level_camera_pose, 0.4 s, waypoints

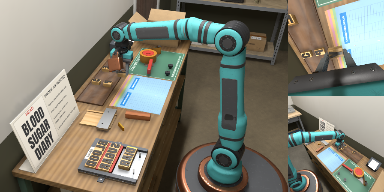R -97 841 1440, 0 100 1, 96 0 -27, 44. Camera 942, 1 57 82, 100 -2 0
R476710610500600501596500473044

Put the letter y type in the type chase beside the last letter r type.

R478710576500600500596500473033
